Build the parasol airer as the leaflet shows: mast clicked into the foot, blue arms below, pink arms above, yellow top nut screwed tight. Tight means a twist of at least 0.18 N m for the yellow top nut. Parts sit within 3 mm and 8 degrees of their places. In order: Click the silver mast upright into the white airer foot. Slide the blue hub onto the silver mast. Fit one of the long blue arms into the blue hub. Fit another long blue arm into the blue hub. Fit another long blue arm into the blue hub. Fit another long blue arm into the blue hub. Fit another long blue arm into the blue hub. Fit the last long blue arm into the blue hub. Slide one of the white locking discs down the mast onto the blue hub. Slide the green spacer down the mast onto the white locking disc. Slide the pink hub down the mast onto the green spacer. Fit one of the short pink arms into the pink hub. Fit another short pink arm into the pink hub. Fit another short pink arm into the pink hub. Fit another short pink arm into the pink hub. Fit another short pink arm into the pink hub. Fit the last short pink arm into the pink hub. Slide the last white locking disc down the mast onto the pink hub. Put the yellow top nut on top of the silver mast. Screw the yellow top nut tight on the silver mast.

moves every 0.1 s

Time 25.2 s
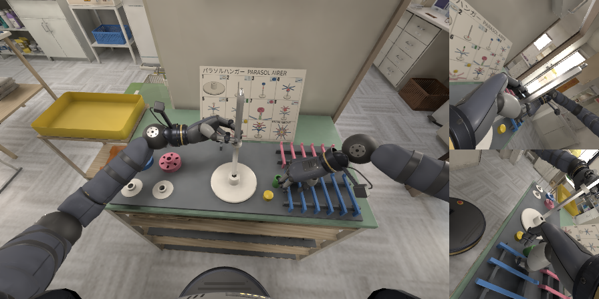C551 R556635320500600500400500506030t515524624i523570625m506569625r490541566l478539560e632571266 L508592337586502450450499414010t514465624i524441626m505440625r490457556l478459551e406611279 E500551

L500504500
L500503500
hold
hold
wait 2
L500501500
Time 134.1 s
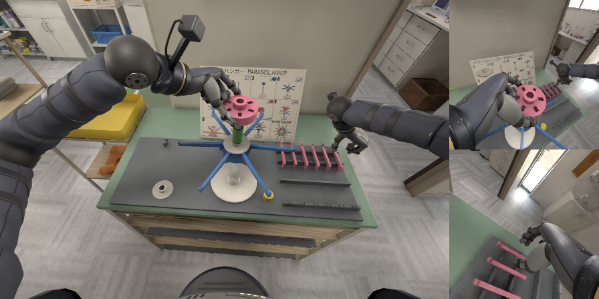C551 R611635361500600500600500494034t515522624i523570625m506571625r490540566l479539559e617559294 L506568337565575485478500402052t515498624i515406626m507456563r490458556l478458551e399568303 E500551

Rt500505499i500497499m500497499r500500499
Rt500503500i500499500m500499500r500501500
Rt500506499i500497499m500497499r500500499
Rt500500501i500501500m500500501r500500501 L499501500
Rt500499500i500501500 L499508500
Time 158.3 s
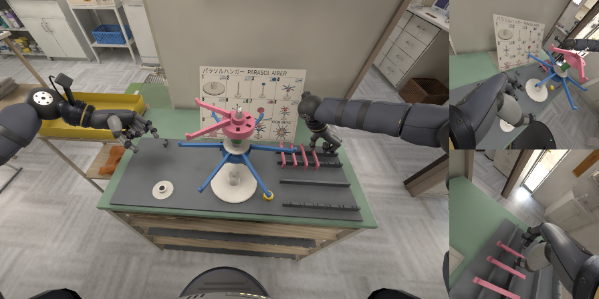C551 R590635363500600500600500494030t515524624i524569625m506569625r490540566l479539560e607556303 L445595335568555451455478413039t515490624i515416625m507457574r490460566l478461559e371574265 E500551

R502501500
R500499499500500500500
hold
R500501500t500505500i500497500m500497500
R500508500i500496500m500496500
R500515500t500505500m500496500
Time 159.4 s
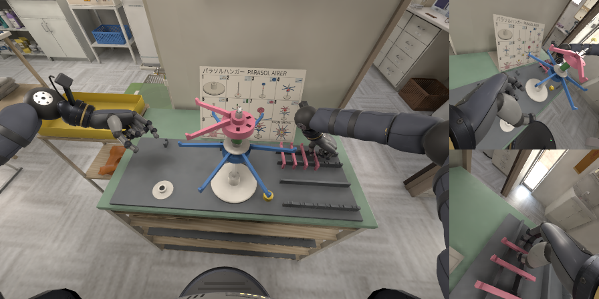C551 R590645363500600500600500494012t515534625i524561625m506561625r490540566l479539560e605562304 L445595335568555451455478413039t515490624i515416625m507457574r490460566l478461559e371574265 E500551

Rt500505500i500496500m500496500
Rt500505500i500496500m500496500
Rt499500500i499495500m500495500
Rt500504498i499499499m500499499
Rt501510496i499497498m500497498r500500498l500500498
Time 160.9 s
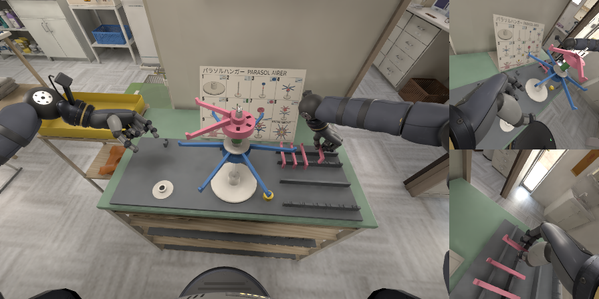C551 R590634363500600500600500494003t516539624i524558625m506557625r490540558l479541553e607555304 L445595336568555451455478413039t515490624i515416625m507457574r490460566l478461559e371574265 E500551

hold
hold
R498496498500495500500r500501499l500501499
R494490495500488500500
R489482491500478500500
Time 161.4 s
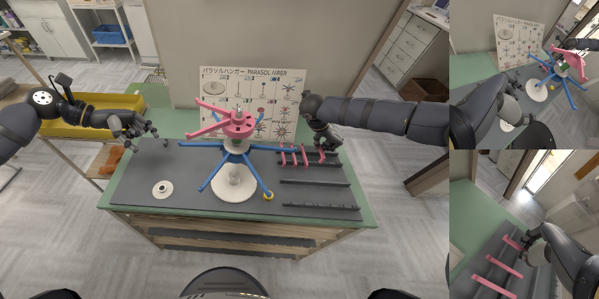C551 R589632362500600500600500503003t516539624i524558625m506557625r490542557l478542551e609554302 L445595335568555451455478413039t515490624i515416625m507457574r490460566l478461559e371574265 E500551

R485475487500470500500r499501499
R481470484500466500500e522479479
R479468483500465500500e519478479
R477467483500465500500
R476467483500466500500
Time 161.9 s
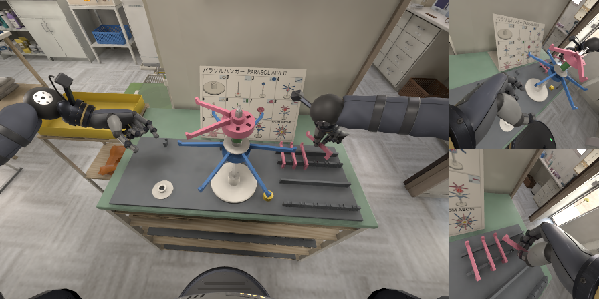C551 R578616354500600500580500560003t516539624i524558625m506557625r489542556l478542551e619543292 L445595335568555451455478413039t515490624i515416625m507457574r490460566l478461559e371574265 E500551

R475465484500467500500
R474466483499467500500
R473466482499468500500e511487481
R472466483500468501500e510487481
R471467483500468501500
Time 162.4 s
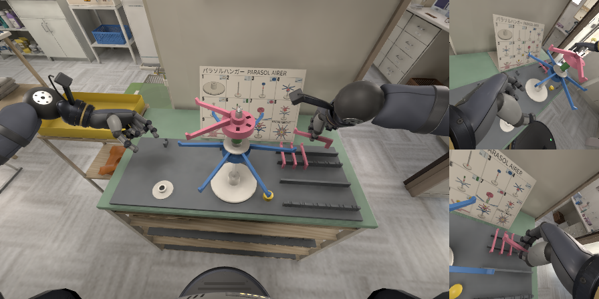C551 R565599345501600500536500593003t516539624i524558625m506557625r489542556l478542551e626537281 L445595335568555451455478413039t515490624i515416625m507457574r490460566l478461559e371574265 E500551

R471468482499468500500
R470468482499468500500
R469468482500468501500
R468469482500468501500
R468470482499468500500t500512496i498493498r500501500e496488501
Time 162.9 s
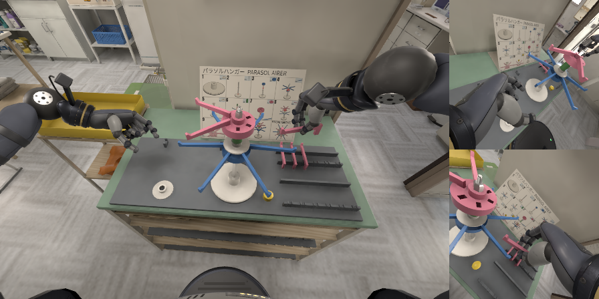C551 R549582335500600501476500597003t516539624i524558625m506557625r489542556l478542551e628533276 L445595335568555451455478413039t515490624i515416625m507457574r490460566l478461559e371574265 E500551

R466472483499467500500e493486505
R465474483499467501500
R464476483499467501500
R464479484499467501500
R462485484500466501500
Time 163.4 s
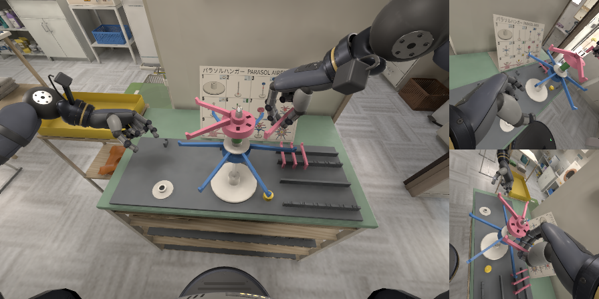C551 R529566324500600500420500560003t515539624i523557625m506557625r490543556l478542551e623527282 L445595336568555451455478413039t515490624i515416625m507457574r490460566l478461559e371574265 E500551

R461490485500466501500e478496527
R462499487500467502500e476501529
R464506489501469503500e478508528
R474509493502477504500e484511521
R484507496502486503500
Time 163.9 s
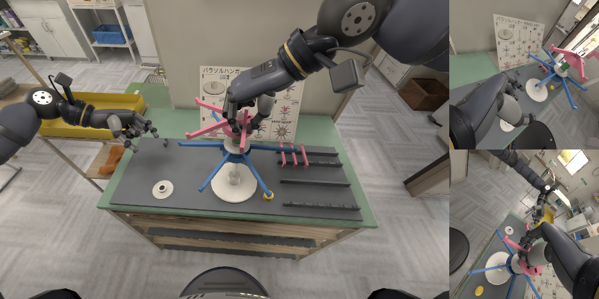C551 R510566318496600502400496507003t515539624i523557625m506557625r490543556l478542551e612529296 L445595335568555451455478413039t515490624i515416625m507457574r490460566l478461559e371574265 E500551

R493504498501493502500
hold
hold
hold
R501501499498502500500
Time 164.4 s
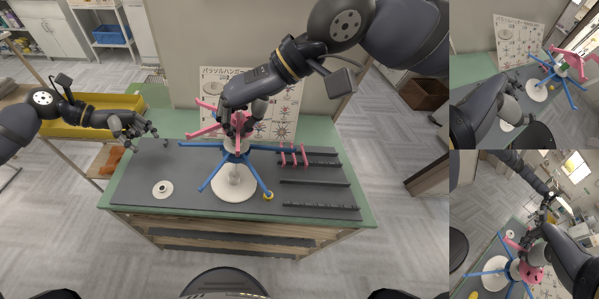C551 R508567317495600502400495501003t515539624i523557625m506557625r490543556l478542551e610530297 L445595335568555451455478413039t515490624i515416625m507457574r490460566l478461559e371574265 E500551

R501503499496503500500
R500504499
R500503500
R500504500
R500505500
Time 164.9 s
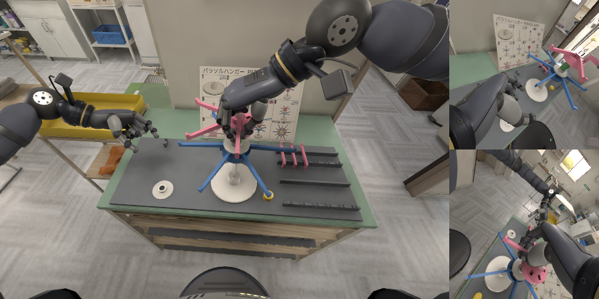C551 R508569317495600499400495504003t515539624i523557625m506557625r490543556l478542551e610531298 L445595335568555451455478413039t515490624i515416625m507457574r490460566l478461559e371574265 E500551

R500505500
R501505500
R501504499
R500501499
hold
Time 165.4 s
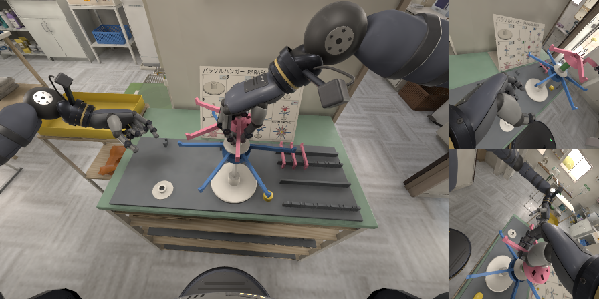C551 R508571317495600499400495504003t515539624i523557625m506557625r490543556l478542551e611532298 L445595335568555451455478413039t515490624i515416625m507457574r490460566l478461559e371574265 E500551

hold
hold
R500501500498500499500
R500503501497500499500
R500505501
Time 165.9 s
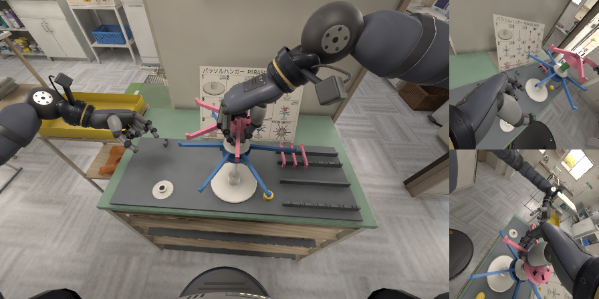C551 R508572317495600496400496504003t515539624i523557625m506557625r490543556l478542551e610533298 L445595335568555451455478413039t515490624i515416625m507457574r490460566l478461559e371574265 E500551

R500506500
R500507499
R500506499501500500500
R500504500
hold
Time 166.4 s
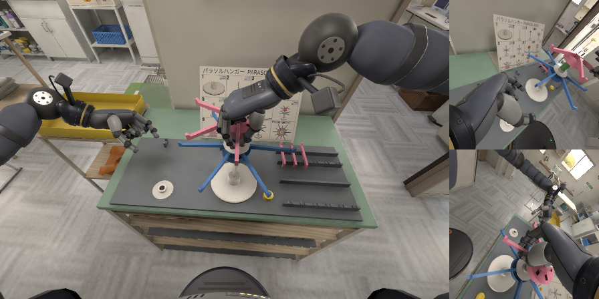C551 R508575317496600497400496504003t515539624i523557625m506557625r490543556l478542551e610534299 L445595335568555451455478413039t515490624i515416625m507457574r490460566l478461559e371574265 E500551

hold
hold
R501499500t501506498i500497499m500497499
Rt501500500i500499500m500499500
R500499500t500498500i500502500m500501500
R500499500t500498500i500503500m500503500
